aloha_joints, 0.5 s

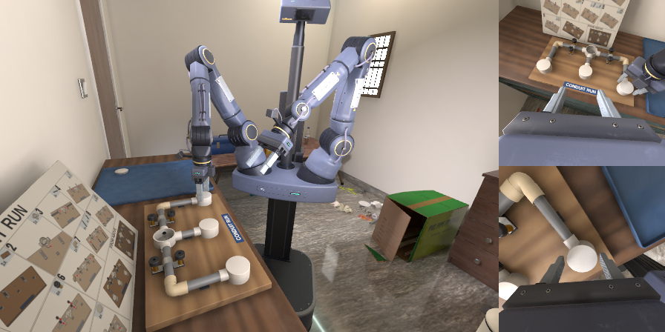R joints 31 17 19 130 -43 38 -74, 321 -287 61, 0 0 -100, -99 -12 0, 68. L joints -68 20 -26 125 -34 8 30, 383 -75 222, 51 -47 -72, -67 -74 1, 60. Torso joints 533. Base. Camera 1032 40 478, -91 -19 -36, -22 97 4
[-1.180, 0.348, -0.456, 2.178, -0.588, 0.132, 0.516, 0.54, 0.539, 0.291, 0.329, 2.266, -0.756, 0.662, -1.296, 0.62, 0.533, 0.000, 0.000, 0.000]

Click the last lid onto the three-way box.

[-1.180, 0.349, -0.456, 2.178, -0.589, 0.132, 0.516, 0.54, 0.662, 0.135, 0.326, 2.236, -0.582, 0.737, -1.538, 0.66, 0.533, 0.000, 0.000, 0.000]
